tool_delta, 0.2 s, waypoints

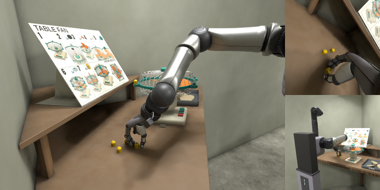R -34 320 534, 1 100 0, -84 1 54, 25, tips 12 20 105, 20 58 105, 5 58 105, -8 33 56. Base. Camera 1096, -1 27 96, 100 4 0

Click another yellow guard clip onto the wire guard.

R500500502500500500501t500500500i500500500m500500500r500500500 B500500500
